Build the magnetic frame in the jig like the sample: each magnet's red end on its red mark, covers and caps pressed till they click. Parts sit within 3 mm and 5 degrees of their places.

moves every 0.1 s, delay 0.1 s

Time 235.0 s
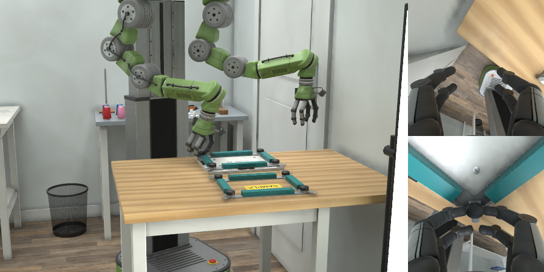C512 R494619744476596515448500415022t519480631i518518631m482512629r482487629e442546771 L606595797500600500435500424075t518546647i518454646m482454646r482546646e534540825

R499496500t500502499i500497499m500502501r500498500
R499496500t500502499
hold
Rt500502499i500497499
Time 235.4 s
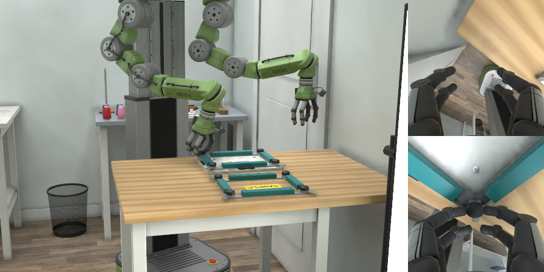C512 R494618744476596515448500415023t519479631i518518632m482515630r482485630e442545771 L606595797500600500435500424075t518546647i518454646m482454646r482546646e534540825

hold
Rr500499501
Rt500502499
R499501500
R499503500m500501500
hold
R499501501
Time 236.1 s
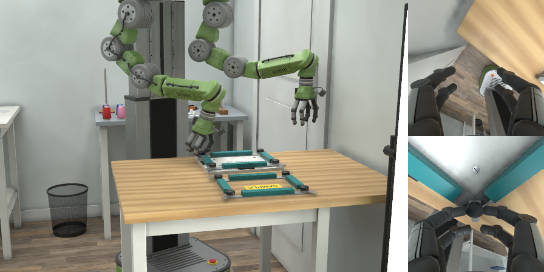C512 R494618744476596515448500415024t519479631i518518632m482515630r482484631e442546771 L606595797500600500435500424075t518546647i518454646m482454646r482546646e534540825

Ri500498499
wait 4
R500500501
R500501501
hold
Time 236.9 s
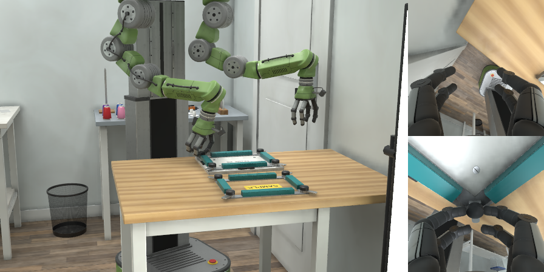C512 R494619744476596515448500415023t519479631i518519632m482516630r482484631e442546771 L606595797500600500435500424075t518546647i518454646m482454646r482546646e534540825

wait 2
Rt500501500i500499500
Rt500501500i500499500
Rt500499500i500501500m500501500r500499500
Rt500498500i500502500m500502500r500498500
Rt500497500i500503500m500503500r500497500
Rt500496500i500503500m500504500r500496500
Rt500492501i500508499m500510500r500490500
Ri500508499m500510500r500490500
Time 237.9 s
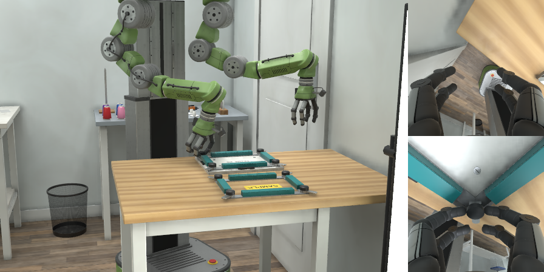C512 R494619745476596515448500415029t519477631i518521632m482518630r482481631e442546771 L606595797500600500435500424075t518546647i518454646m482454646r482546646e534540825

Rt500496500
hold
R499498500i500501500m500502500
R499495500
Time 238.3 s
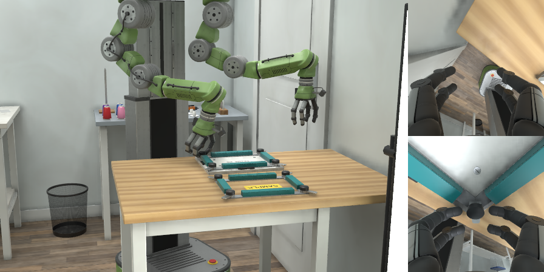C512 R494619745476596515448500415042t519470631i518529631m482528630r482472631e442546771 L606595797500600500435500424075t518546647i518454646m482454646r482546646e534540825

R499491501
R499488501
R499487500
R498488500
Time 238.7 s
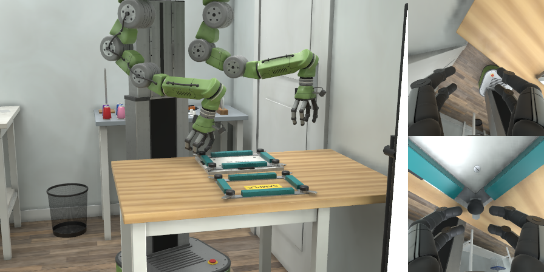C512 R494615745476596515448500415043t519471631i518529631m482529630r482471631e442545771 L606595797500600500435500424075t518546647i518454646m482454646r482546646e534540825

R499491500
R499494501
R499497501
hold
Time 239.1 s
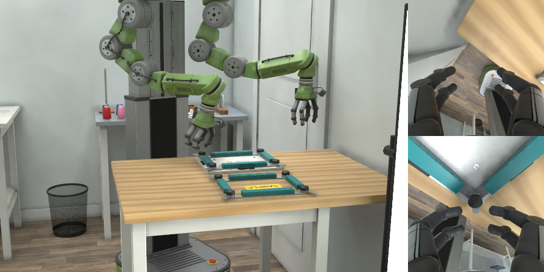C512 R494612745476596515448500415043t519471631i518529631m482529630r482471631e441543771 L606595797500600500435500424075t518546647i518454646m482454646r482546646e534540825

hold
R499496500t500496502i500505503m500505504r500495503
R499491500t500493507i500510510m500510510r500489510
R500485499500501499500t500485515i500515515m500516516r500484515
R503481498499502499500i500512512e501497499
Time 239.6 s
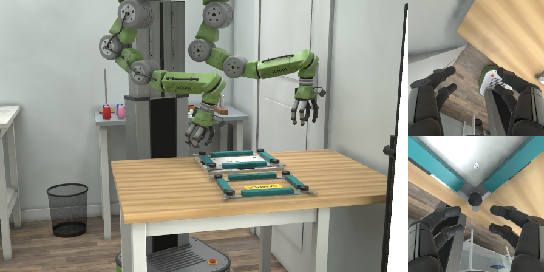C512 R494610745476596515448500415050t519467633i518533634m482533634r482467634e441542771 L606595797500600500435500424075t518546647i518454646m482454646r482546646e534540825

R508477494497506499500
R513474491496510499500t500496503r500499502
R518473487495514498500t500499500
R520475486495516497500
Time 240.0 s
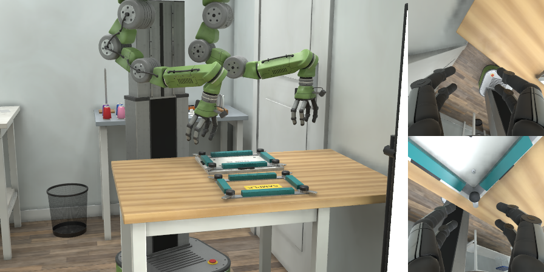C512 R497602743478597513442498418074t519455647i518546646m482546647r482454646e443539770 L606595798500600500435500424075t518546647i518454646m482454646r482546646e534541825

R521479486495516497500
R521483485494516497500
R520489485494516496500
R520494486495515495500
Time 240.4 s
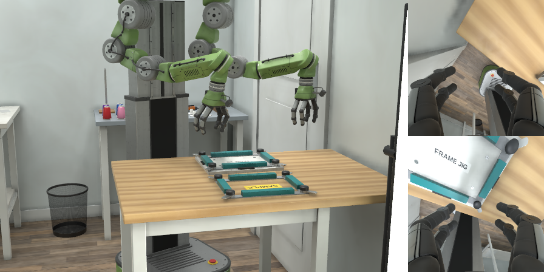C512 R508591736486599509423495437075t519455646i518546646m482545647r482455646e449538767 L606595797500600500435500424075t518546647i518454646m482454646r482546646e534541825

R521498486495515495500
R521499486494515494500
R518500487495514494500
R514500489496512495500
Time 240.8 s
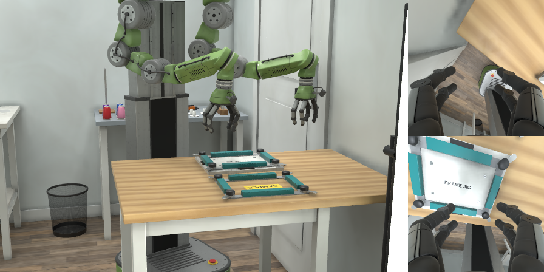C512 R517590729494600504410497456075t519455646i518546646m482545647r482455646e454541764 L606595797500600500435500424075t518546647i518454646m482454646r482546646e534541825

R509499493497508497500
R504499497
R501499499499501499500
hold
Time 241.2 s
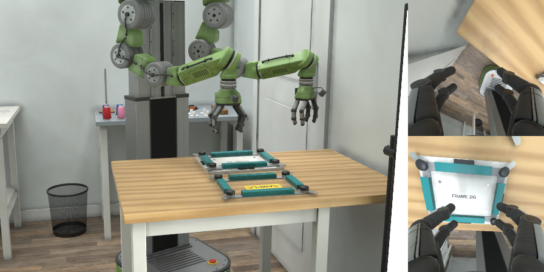C512 R522590726499600500405499468075t519455646i518546646m482545647r482455646e457543762 L606595797500600500435500424075t518546647i518454646m482454646r482546646e534541825

hold
hold
hold
hold
